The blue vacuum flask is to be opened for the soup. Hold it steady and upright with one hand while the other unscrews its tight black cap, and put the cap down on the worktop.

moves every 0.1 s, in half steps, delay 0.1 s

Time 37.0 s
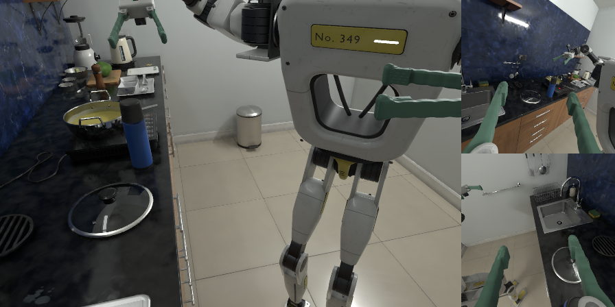C531 R433540464515550415401504485124e475534574 L553538355410507544544497590124e664591335

hold
R494508512498502501500 L498502501497498495500
R484520532498506501500 L495506504494496487500
R475534554496510500500 L491508509489496481500e501448466
R470548570494512501500 L488510512486494476500e507424454
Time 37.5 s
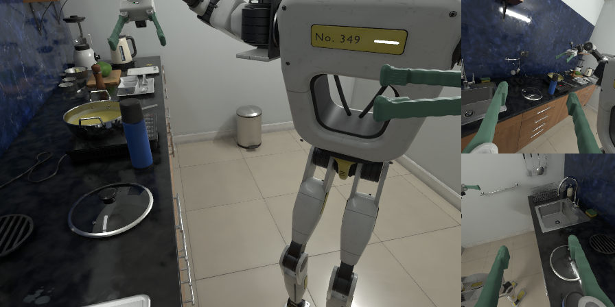C531 R430544470511548413401503489124e481536577 L551539355410516541541498591124e664584331

R468556576493512503500 L488512512484492472500e508408452
R469560573495514503500 L487514511486492471500e500400453
R470564570495514503500 L488512508486492471500e488396457
R470568568495514503500 L488514508484492472500e477396462
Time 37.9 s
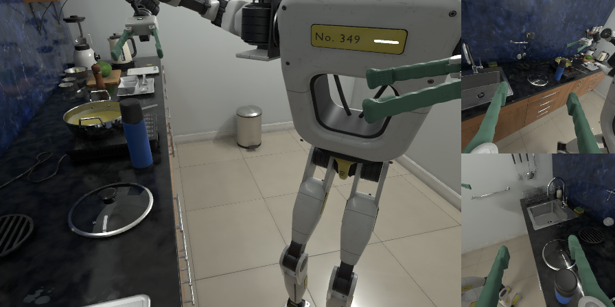C531 R423557486502543410400501498124e493540581 L549542358414539533536499593124e664563321

R473572564494514501500 L489512510484492472500e466396467
R475578559494514501500 L490512511483492470500e456394473
R480582554496514502500 L489512510483492470500e450394480
R482584551496514502500 L488512508484492472500e447394488
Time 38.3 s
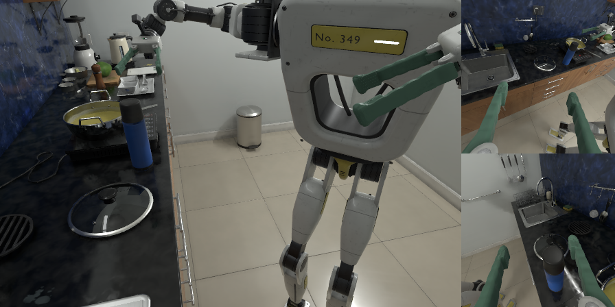C531 R418572498494538408400501507124e499544582 L546544360422558524531503595124e658546316

R485588543495514503500 L489512510486494471500e442396495
R491590536495514503500 L491510509485494469500e442390504
R495578527496512502500 L493508508486494476500e454400511
R497558517498510501500e518506500 L495506507490494483500e470426512
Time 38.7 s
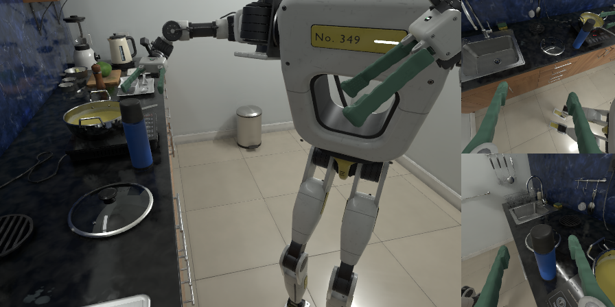C531 R415593507483533407402500518124e505554581 L544547362437577512526507596124e644518315

R500544509498508501500e512468507 L497506504493496486500e477444511
R503538507498506501500e510466506 L498504501494496487500e480450514
R503540507498506501500e506484504 L496506502494496487500e479452512
R501560506498510501500e507500501 L493506508490496483500e468434520
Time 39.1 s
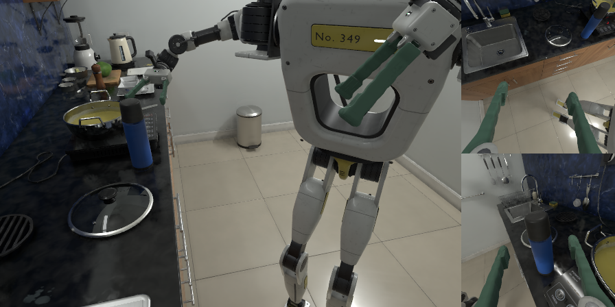C531 R415601509479532407402500522124e507549582 L543548362444583506524509597124e640509317

R503584507496512500500e506514499 L490506511487494477500e454412533
R507588505494514501500e507524497 L490508511486492476500e449410542
R507580501495512503500e506530495 L491508509487494477500e448422545
R509562496496510502500e504526494 L495508504490496480500e457442539
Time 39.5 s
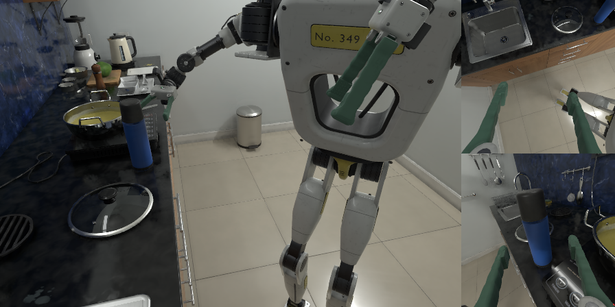C531 R416620510470527408405500531124e508553582 L541550365461592495521514597124e628489326

R508546494498508501500e503520496 L496504502493496486500e467458534
R506526495 L500504500
L500498500497500499500
hold
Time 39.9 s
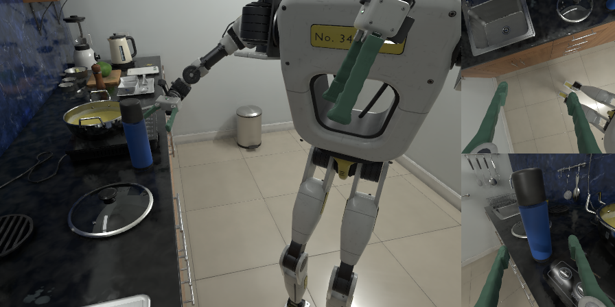C531 R417627509467526409406500534124e508556581 L540551365467594492521516596124e624483330

L500500500
R499500498500500500494
R491504478
R481508451500500500485
